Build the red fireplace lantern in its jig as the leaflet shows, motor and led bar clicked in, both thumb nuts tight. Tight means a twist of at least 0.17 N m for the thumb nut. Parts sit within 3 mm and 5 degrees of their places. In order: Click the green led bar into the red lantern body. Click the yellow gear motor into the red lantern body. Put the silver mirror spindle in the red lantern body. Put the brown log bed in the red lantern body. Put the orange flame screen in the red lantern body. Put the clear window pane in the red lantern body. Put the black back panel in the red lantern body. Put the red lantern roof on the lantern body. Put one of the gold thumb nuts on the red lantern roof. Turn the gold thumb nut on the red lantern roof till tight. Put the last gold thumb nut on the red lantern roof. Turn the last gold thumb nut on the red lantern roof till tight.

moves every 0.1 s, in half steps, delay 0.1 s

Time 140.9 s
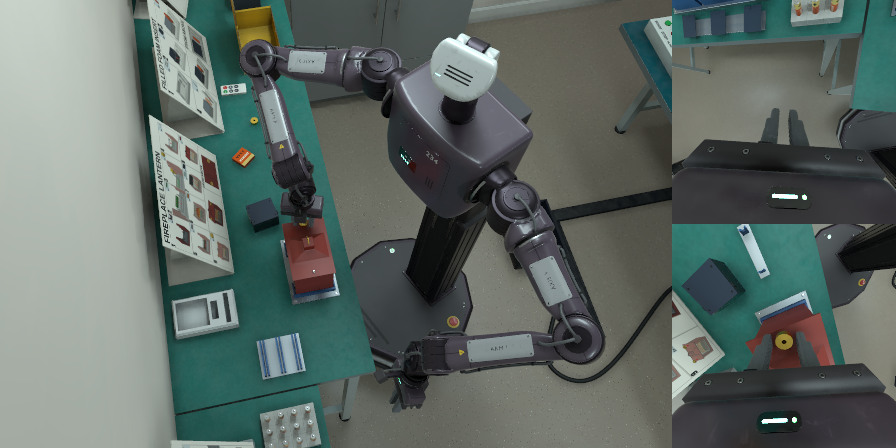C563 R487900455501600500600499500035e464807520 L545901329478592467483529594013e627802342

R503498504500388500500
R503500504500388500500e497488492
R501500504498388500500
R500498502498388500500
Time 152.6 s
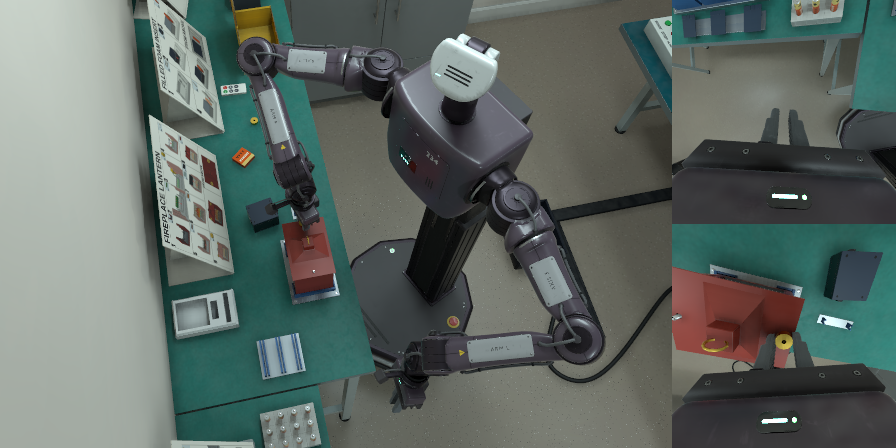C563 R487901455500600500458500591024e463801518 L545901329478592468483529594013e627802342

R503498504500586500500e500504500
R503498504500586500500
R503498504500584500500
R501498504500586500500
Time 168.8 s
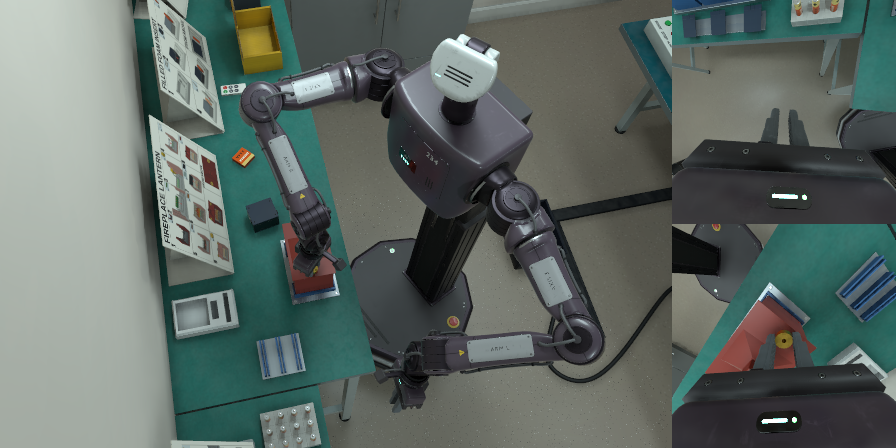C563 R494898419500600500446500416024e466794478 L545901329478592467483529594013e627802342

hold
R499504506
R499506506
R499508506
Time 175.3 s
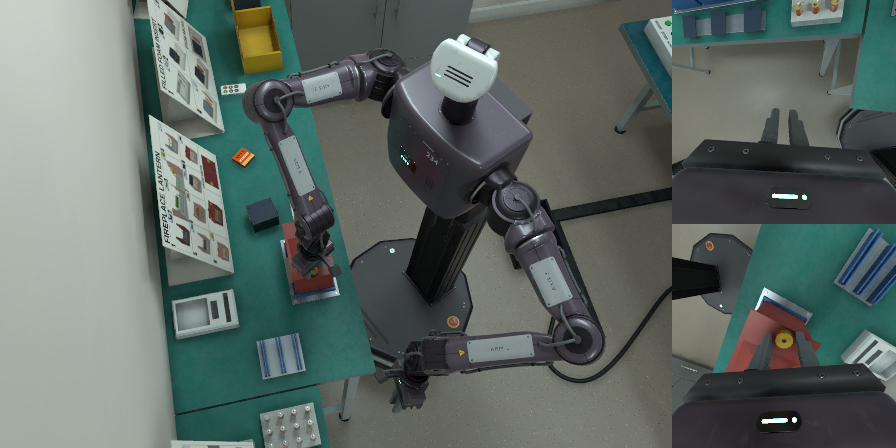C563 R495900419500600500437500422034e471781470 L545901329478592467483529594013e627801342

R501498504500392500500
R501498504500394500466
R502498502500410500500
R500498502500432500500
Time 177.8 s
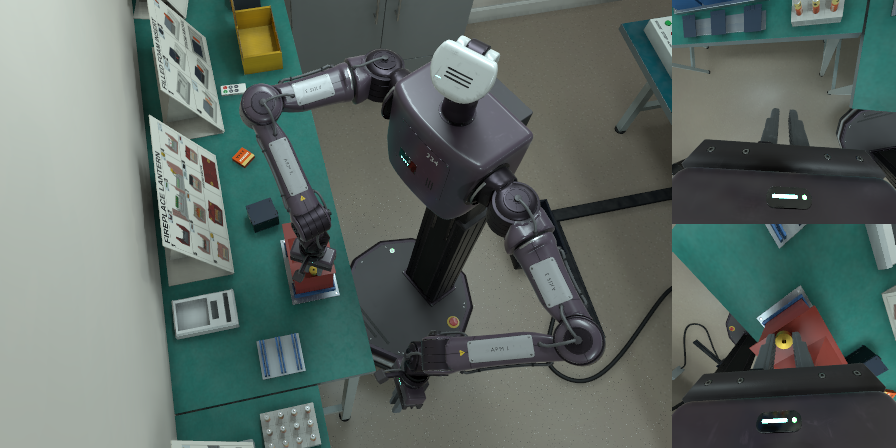C563 R495900419500600500409500541024e466796478 L545901329478592467483529594013e628802342

R499500504500610500500
R499500504500610500500
R499500506502610500500
R499500506500608500500e501522504
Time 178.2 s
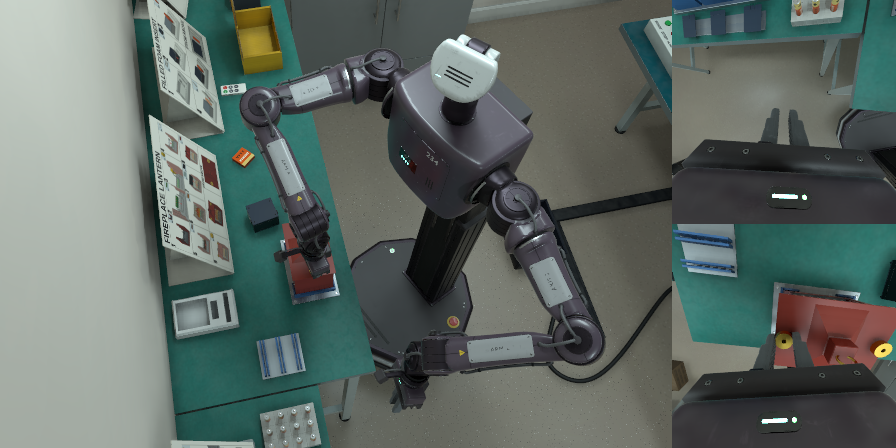C563 R495900419500600500471500596024e465802480 L545901329478592467483529594013e627802342

R499500506500608500500e502504498
R499500506500608500500e501498496
R499500506500608500500e501500496
R499500506502608500500e501502496
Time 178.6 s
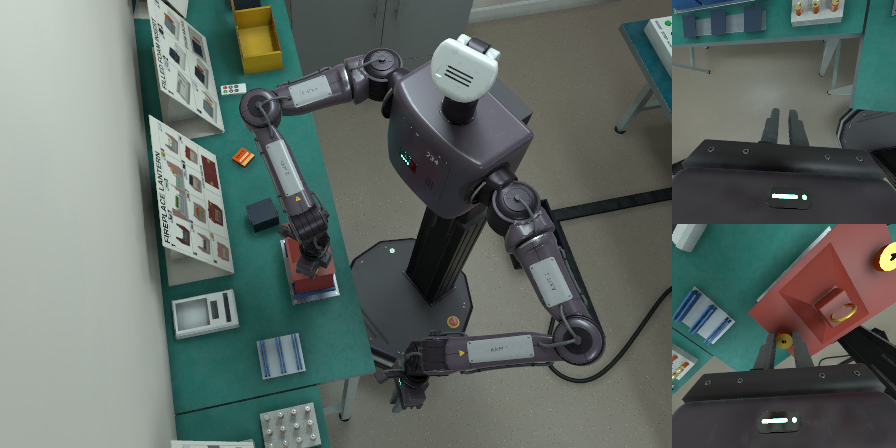C563 R495900419500600499551500586024e465804481 L545902329478592467483529594013e627801342

R499500506500608500500e502506498
R499500506500610500500e501496496
R499500506500610500500
R499500506502608500500e501500496
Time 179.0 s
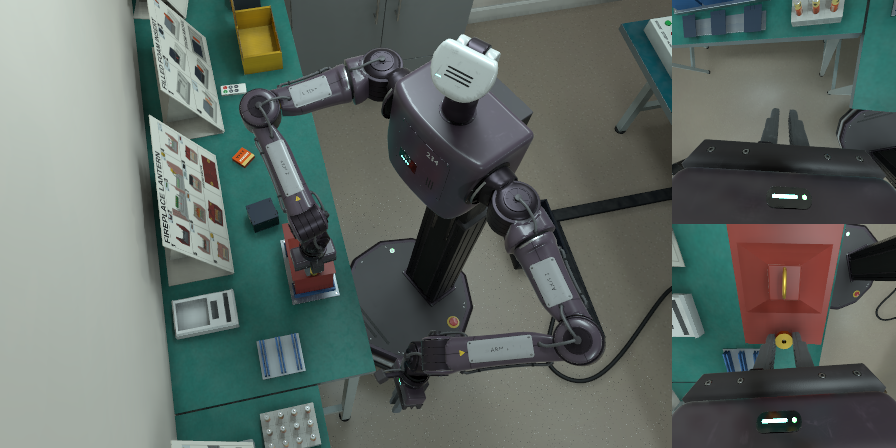C563 R495900419500600499598500519024e465804481 L545901329478592467483529594013e627801342

R499500506502604500514e502498491
R499500506500590500510
R499500506500570500500
R501500504500538500500
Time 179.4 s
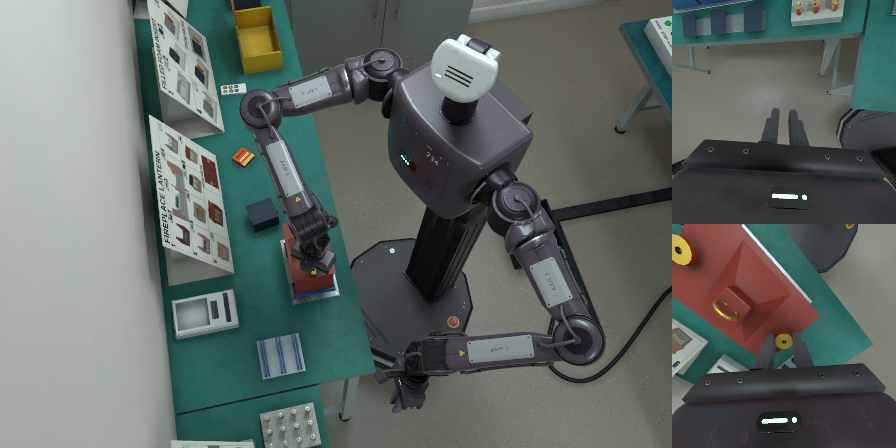C563 R495900419500600500584500445029e465805482 L545902328478592468483529594013e627801342

hold
hold
R502498502500500500500
hold
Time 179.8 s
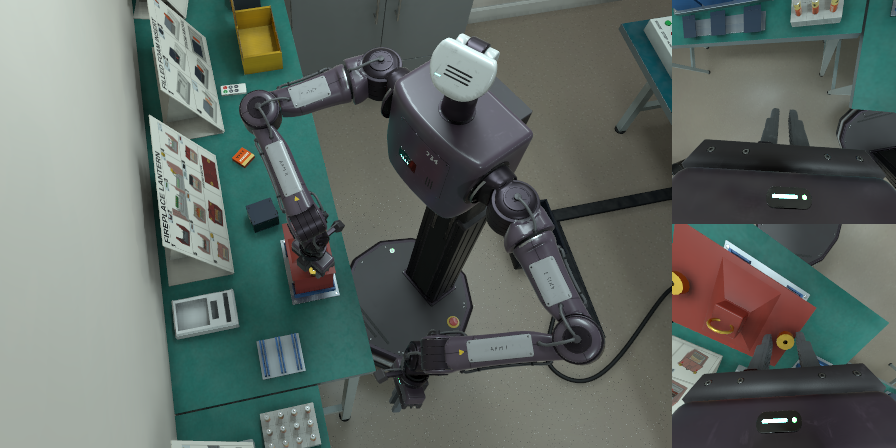C563 R495900419500600500573500432034e465807482 L545901329478592467483529594013e627801342

hold
R499500504
hold
hold
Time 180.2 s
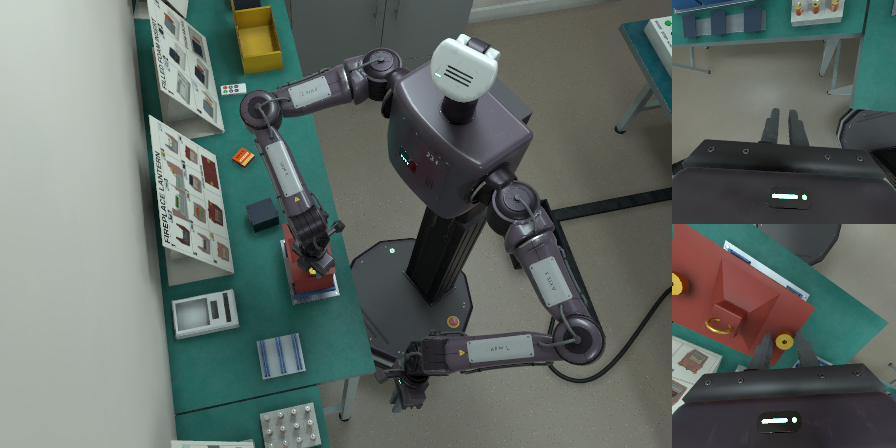C563 R495900419500600500573500432034e465807482 L545901329478592467483529594013e627801342

R500498502500472500500
R500498502500440500500e501482492
R501498504500418500500
R503498504500402500500
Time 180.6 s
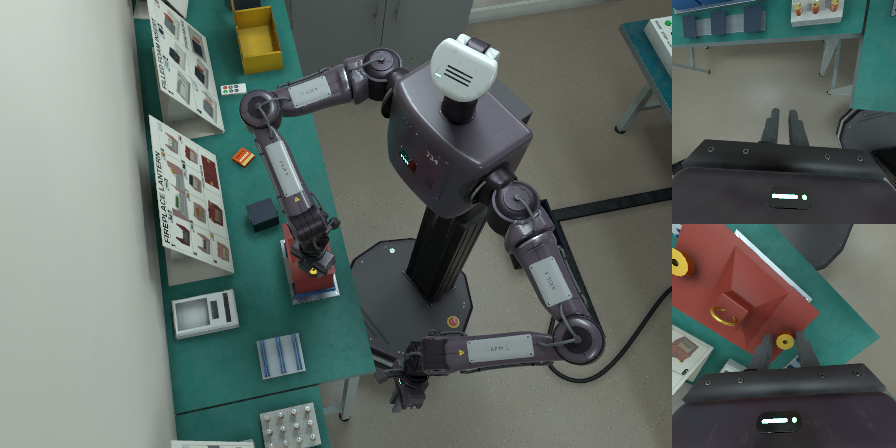C563 R494900419500600500586500450034e465805481 L545901329478592467483529594013e627801342

R502498502500392500500e503474485
R501500504500390500500
R500498502500392500500e502472487
R501498504500392500500
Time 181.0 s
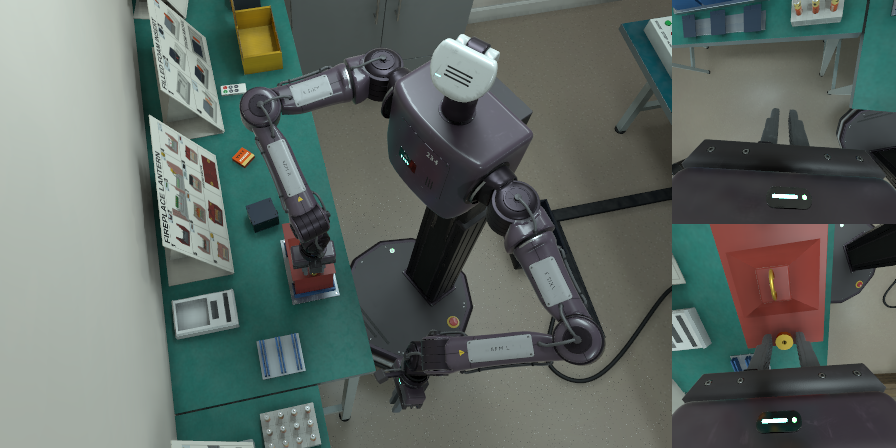C563 R495900419500600500596500527034e465799479 L545901329478592467483529594013e627802342

R501498504500392500500e506474487
R500498502500392498500
R500500502500392498500e509470482
R500500502498394500500
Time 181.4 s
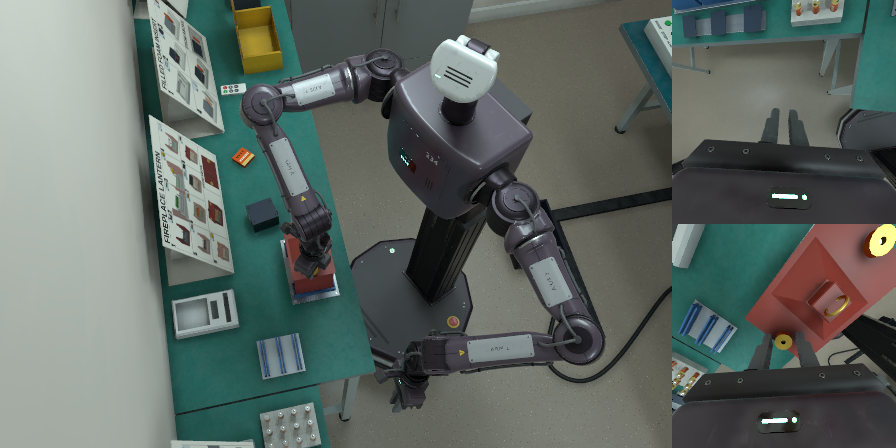C563 R495900419500600500545499590034e466793477 L545901329478592467483529594013e628802342

R500498502498392500500
R501498504500392500500e513472481
R501498504500392500500
R501498504500392500500
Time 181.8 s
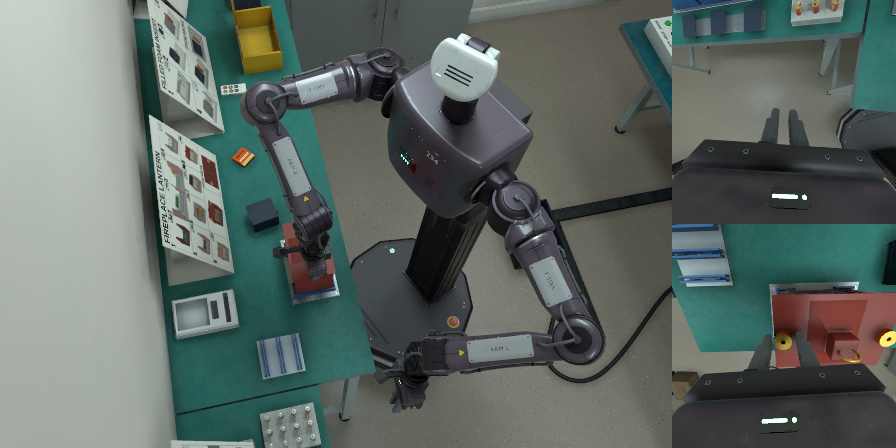C563 R494900419500600500464500593034e469786473 L545901329478592467483529594013e627801342

R501498504500392500500
R501500504500392500500e506490491
R500500502498392500500e500502500
R499500504500392498500e500502500
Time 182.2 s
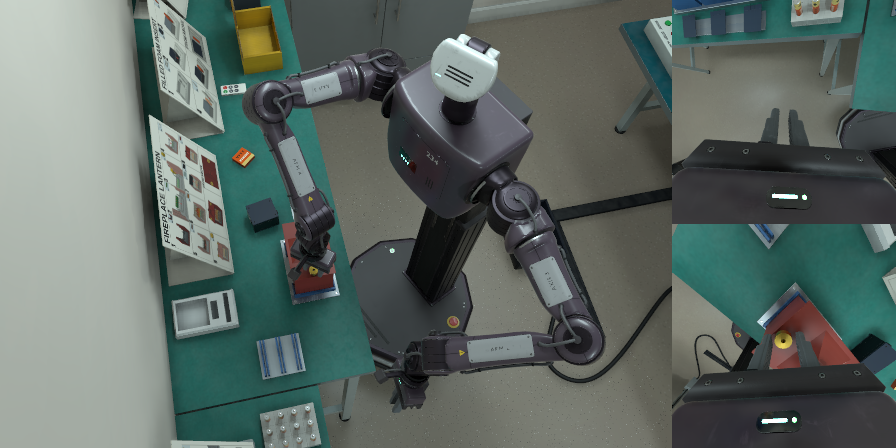C563 R495900419500600501407500536034e471781470 L545901329478592467483529594013e627801342

R499498504500392500500e502500498
R500498502500392500500e500504498
R502498502500392500500e501502496
R500498502500394500500e498504500
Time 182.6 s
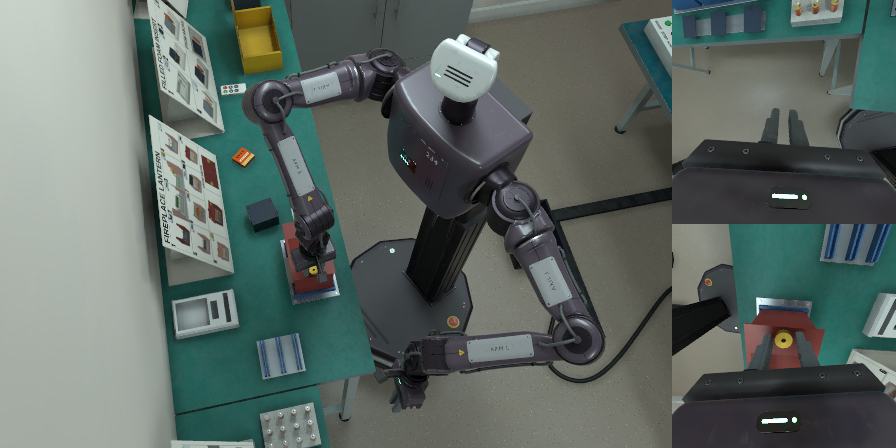C563 R494900419500600500411500454034e471782470 L545901329478592467483529594013e627802342

R501500504500392500500e502498498
R501500504500392500500e502500498
R500498502500392500500
R500498502500396498466
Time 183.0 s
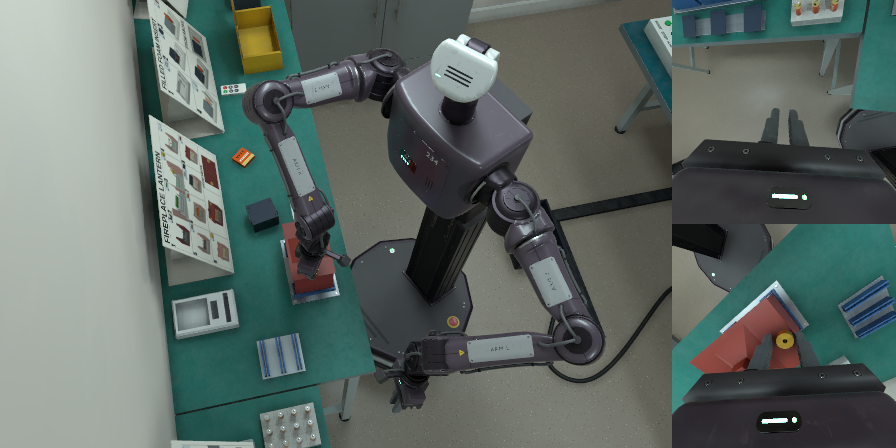C563 R495900419500600500474500403034e471781470 L545901329478592467483529594013e627802342

R501498504500410500500
R501498504500432500500
R501498504500462500500
hold
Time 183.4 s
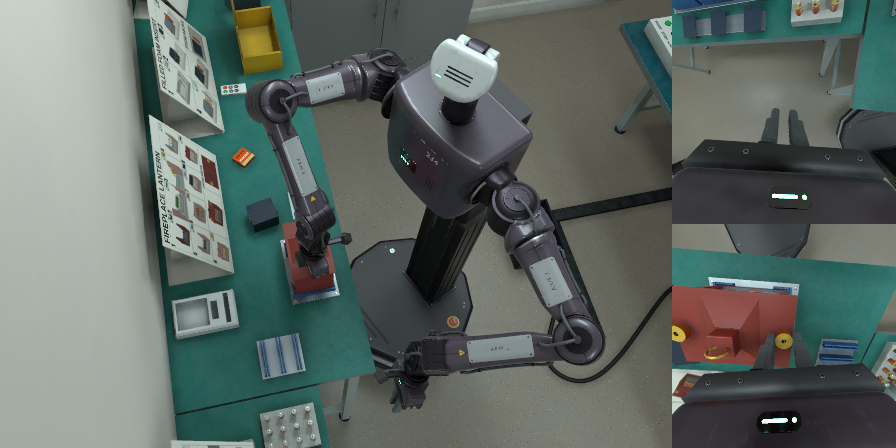C563 R495900419500600500540500409024e474777467 L545901329478592467483529594013e627802342

hold
hold
hold
R499500506500528500500
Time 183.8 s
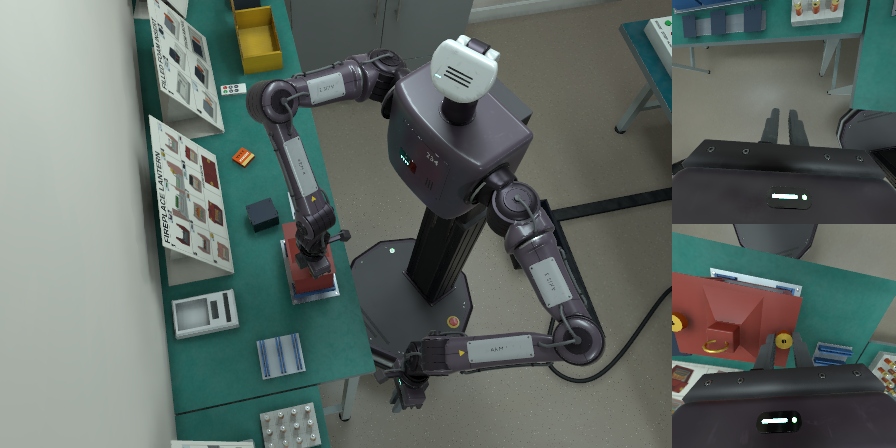C563 R495900419500600500546500411024e474776467 L545901329478592467483529594013e627802342

R499500506500560500500
R499500506500584500500
R501500506500602500500
R501500506500608500500
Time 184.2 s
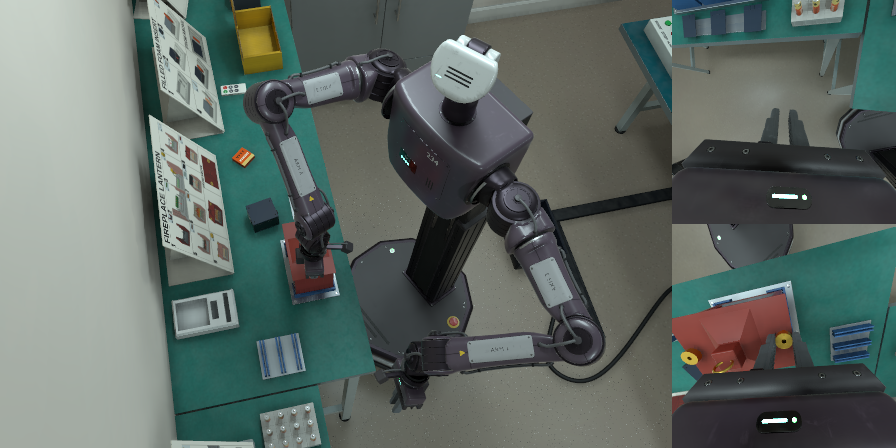C563 R495900419500600500498500400024e472779469 L545901329478592468483529594013e627802342

R501500504500610500500
R501500504500610500500
R501500504500610500500e488530514
R499500504500610500500
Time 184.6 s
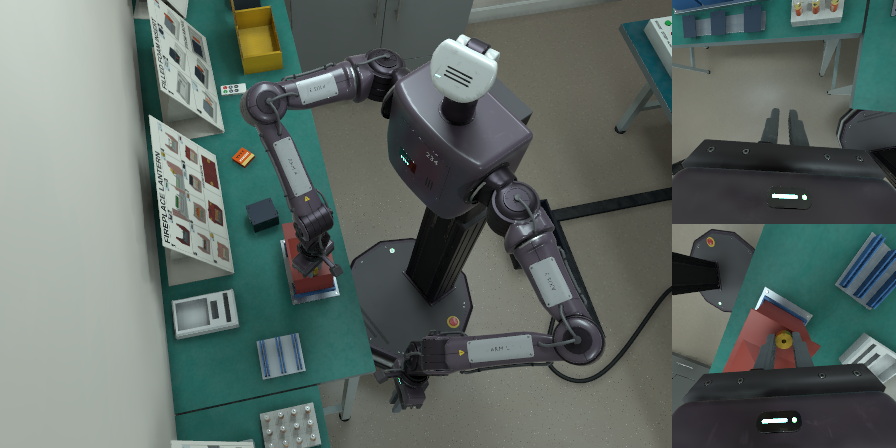C563 R495900419500600500424500435024e468787473 L545901329478592467483529594013e627802342

R499500504500608500500
R499500504500608500500
R499500504500608500500
R499500504500608500500e496524509
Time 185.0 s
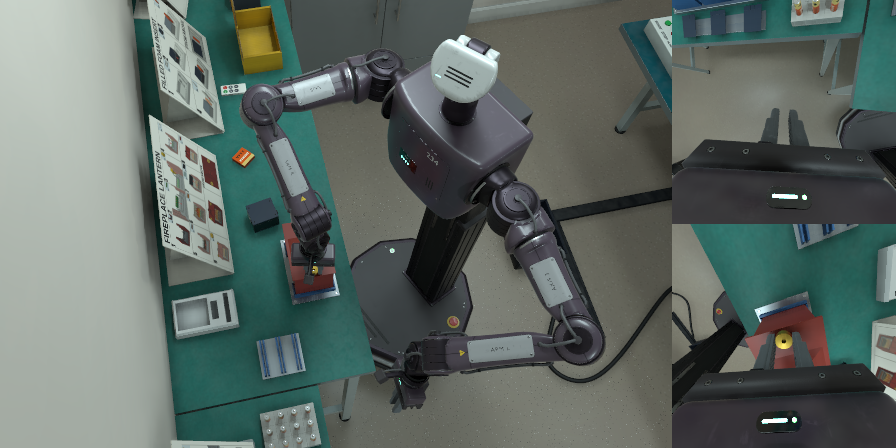C563 R495900419500600500401500513024e466794477 L545901329478592468483529594013e627802342

R499500504500608500500
R499500504500608500500
R499500504500608500500
R499500504500608500500
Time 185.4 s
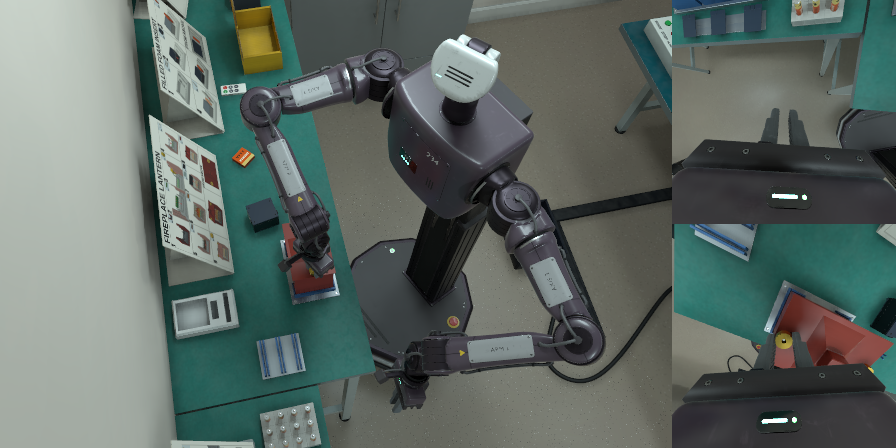C563 R495900419500600500443500582024e465800479 L545901329478592467483529594013e627802342

R499500504500608500500e501522504
R499500504500610500500e502506498
R499500506500608500500e501498496
R499500506500608500500
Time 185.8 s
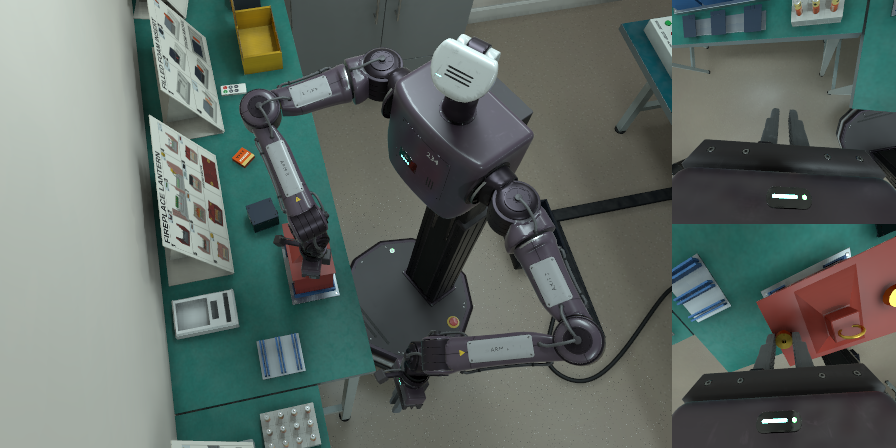C563 R495900419500600500523500597024e465804481 L545901329478592467483529594013e627801342

R499500506500608500500e501498496
R499500506500608500500
R499500506502608500500e502496491
R499500506502608500500
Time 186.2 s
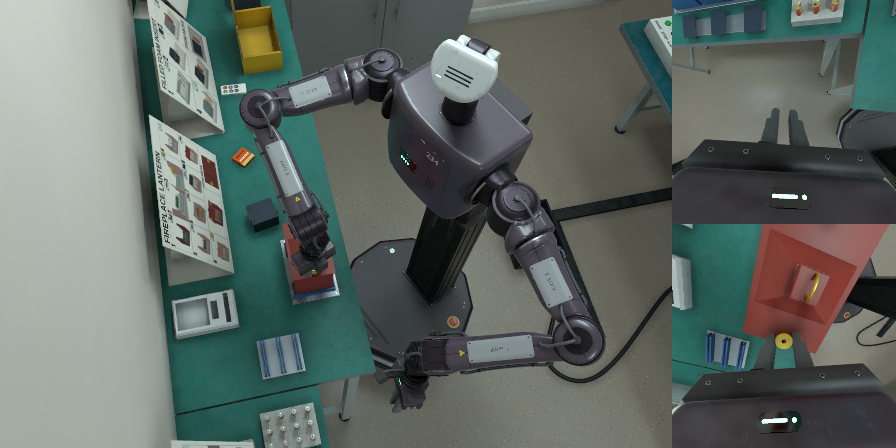C563 R495900419500600499587500549024e465805481 L545901329478592467483529594013e627802342

R499500506502608500500e501500496
R499500506500608500500e501498496
R499500506500606500515
R499500506500590500511e502514500
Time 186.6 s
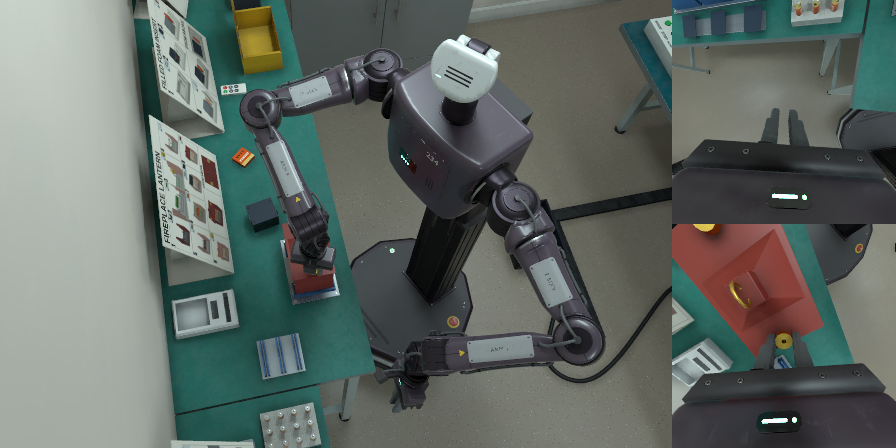C563 R495900419500600500595500468024e465804481 L545901328478592468483529594013e627802342

R499500506502568500500
R501498504500538500500
hold
hold
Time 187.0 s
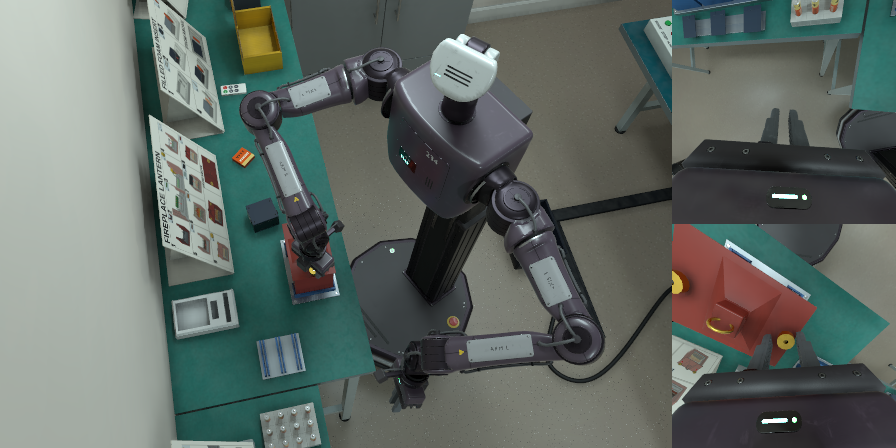C563 R494900419500600500573500432035e465807482 L545901329478592467483529594013e627802342

R502500502500500500500
hold
hold
hold
R501498504500472500500
